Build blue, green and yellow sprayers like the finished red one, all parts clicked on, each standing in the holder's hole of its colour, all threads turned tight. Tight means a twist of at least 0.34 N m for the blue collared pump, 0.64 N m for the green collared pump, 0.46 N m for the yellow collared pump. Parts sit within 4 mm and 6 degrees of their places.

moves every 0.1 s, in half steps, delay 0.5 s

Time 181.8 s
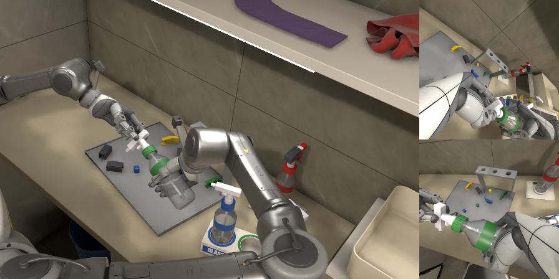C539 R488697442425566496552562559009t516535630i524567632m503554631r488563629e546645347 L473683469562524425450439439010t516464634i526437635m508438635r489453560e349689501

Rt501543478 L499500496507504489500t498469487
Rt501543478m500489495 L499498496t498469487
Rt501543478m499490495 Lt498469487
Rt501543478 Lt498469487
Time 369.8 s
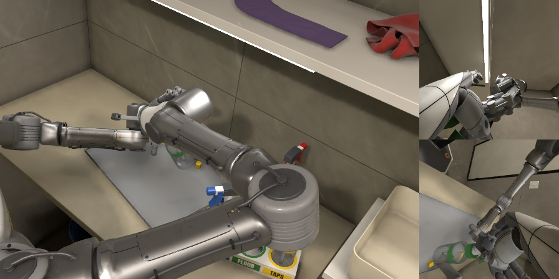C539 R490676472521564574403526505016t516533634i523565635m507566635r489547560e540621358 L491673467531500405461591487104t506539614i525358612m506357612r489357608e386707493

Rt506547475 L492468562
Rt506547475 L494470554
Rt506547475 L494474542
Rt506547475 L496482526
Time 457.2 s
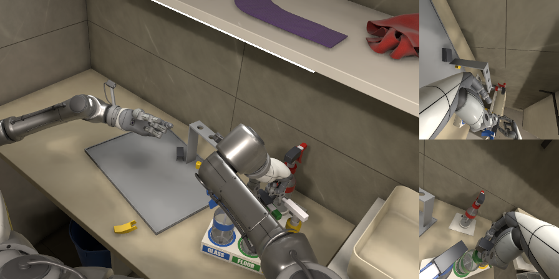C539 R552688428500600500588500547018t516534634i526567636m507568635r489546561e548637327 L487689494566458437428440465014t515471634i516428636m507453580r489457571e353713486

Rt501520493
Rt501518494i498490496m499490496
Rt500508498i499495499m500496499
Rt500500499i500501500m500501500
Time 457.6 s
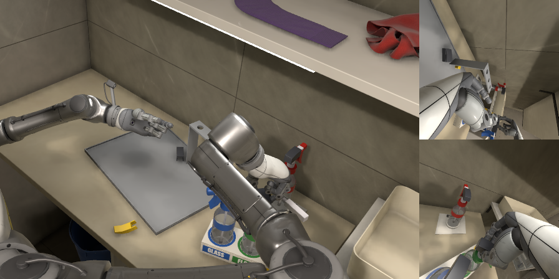C539 R552688429500600500598500519018t516534634i526567636m507568635r489546560e547637336 L487689494566458437428440465014t515471634i516428636m507453580r489457571e353713486

Rt500499500
Ri500501500m500501500
Ri500501500m500501500
Rt500499500i500502500m500502500
Rt499495500i500506500m500506500r500499502
Rt499493500i500507500m500506500r500499505
Rt499495500i500505500r500499506
Rt500499500r500499506
Rr500499505
Rr500499504
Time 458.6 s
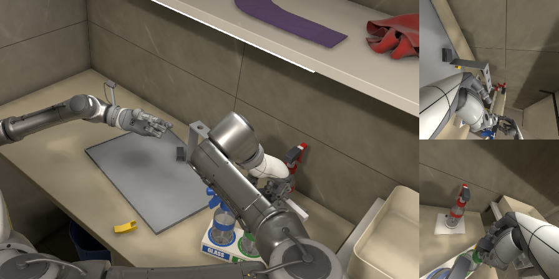C539 R552688429500600500598500518023t515531634i526569636m507570635r489546560e547637336 L487689494566458437428440465014t515471634i516428636m507453580r489457571e353713486

R499482498r500499503 L500502502510496509500t499504500i500496500
R499460498 L498506508522490521500t499507500i500493500
R499448498 L497516520535484533500t498510500i500490500
R499452498 L499526531546480541500t498511500i500489500
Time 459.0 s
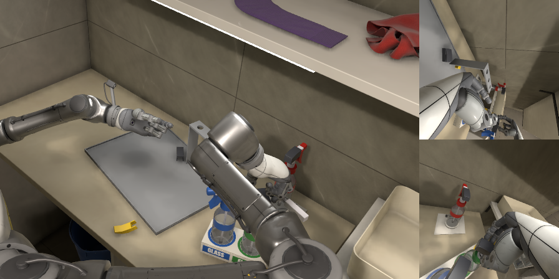C539 R552688429500600500598500518035t514525634i526576636m507576636r489545567e547637336 L487689494566458437428440465014t515471634i516428636m507453580r489457571e353713486

R499468498 L506536538549478546500t498511500i500489500
R501486496 L509542543551476547500t499509500i500491500
L510548543551476547500
Rm499500500 L512550544551476547500
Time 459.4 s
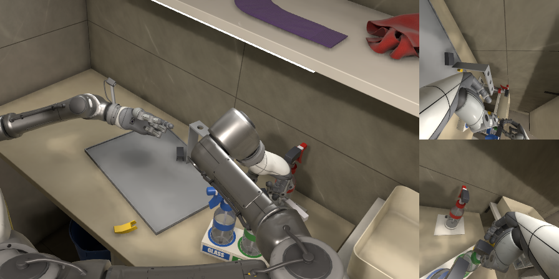C539 R552684429500600500598500518034t515526634i526576636m507576636r489543571e547635336 L488690495570468437434438458019t515474634i516424636m507453580r489457571e351709489

R499498498 L515556542551476547500
L518560539553476547500
L521564536552476549500
L523568532551476547500e594504501
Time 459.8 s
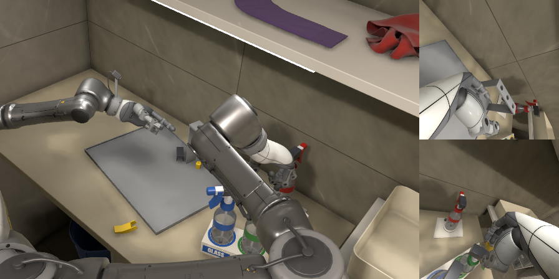C539 R552677429500600500598500518034t515526634i526576636m507576636r489543571e547632336 L489699503582513445462441429038t512487634i516411636m507453580r489457571e352701495

L524560522542480539500
L518548510530486530500
L510528500516492518500
L502510499506496508500
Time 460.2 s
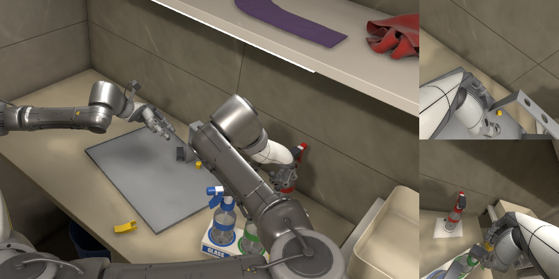C539 R552677429500600500598500518034t515526634i526576636m506576636r489543571e547632336 L491713514578556472492465407042t512489634i516409636m507453580r489457571e365701497

hold
hold
hold
L506514499
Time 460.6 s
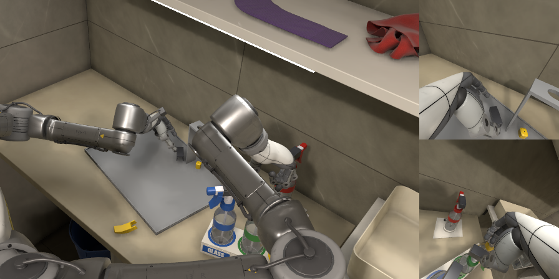C539 R553677429500600500598500518034t515526634i526576636m506576636r489543571e547632336 L495726521560580503512495401042t512489634i516409636m507453580r489457571e380702497

L512528501
L513534499
L513532499e512510491
L511528498e512506493
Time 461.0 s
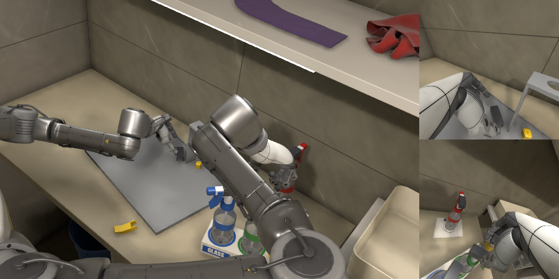C539 R552677429500600500598500518034t515526634i526576636m506576636r489543571e547632336 L496728521558581506514498401042t512489634i516409636m507453580r489457571e383703496

L508522500500500498500e510506494
hold
hold
hold
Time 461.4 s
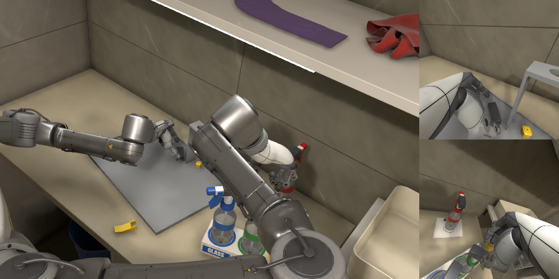C539 R552677429500600500598500518034t515526634i526576636m506576636r489543571e547632336 L498734521558582506514498401042t512489634i516409636m507453580r489457571e384705494

Lt501497500i500503500
Lt501495500i500504500
Li500504500
Li500504500
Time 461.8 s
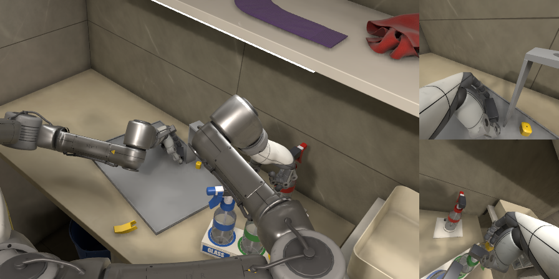C539 R552677429500600500598500518034t515526634i526576636m506576636r489543571e547632336 L500738522558581506514498401042t512489634i516409636m507453580r489457571e386706493

Li500505500
Lt500499500i500505500
Lt500499500i500505500
Lt500498500i500506500
Lt500497500i500506500
Lt501496500i500506500
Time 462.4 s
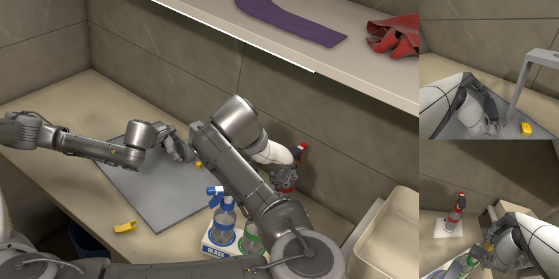C539 R552677429500600500598500518034t515526634i526576636m506576636r489543571e547632336 L500738522558581506514498401035t513485634i516413636m507453580r489457571e386706493

Li500504499
Lt500491499i501509498m500500498r500500498
Lt501485498i502514497m500500496r500500497
Lt501485498r500500497
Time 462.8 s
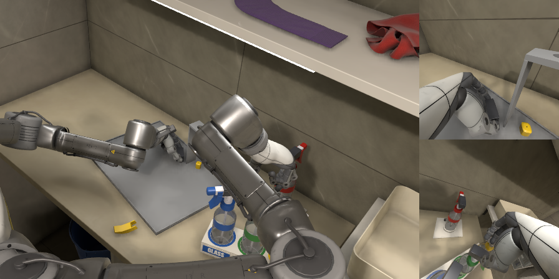C539 R552677429500600500598500518034t515526634i526576636m506576636r489543571e547632336 L500738522558581506514498401031t513484634i516419636m507453580r489457571e386706493

Lt501484498i502516497m500500497r500500497
Lt501485498m500500497r500500497
Lt501485498m500500497r500500497
Lt501485497m500500497r500500497
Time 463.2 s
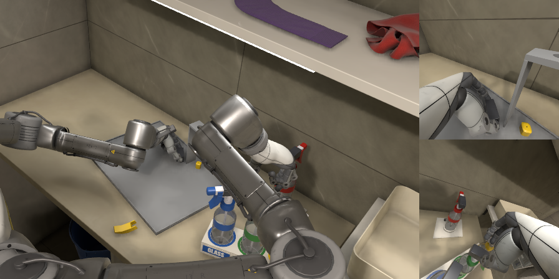C539 R552677429500600500598500518034t515526634i526576636m506576636r489543571e547632336 L500738522558581506514498401029t513483634i516422635m507453579r489456570e386706493

Lt501485497m500500497r500499497
L494488499t501485497m500500497r500499497
L488468497t501485498m500500497r500499497
L482450498500502500500t501485498m500499498r500499498
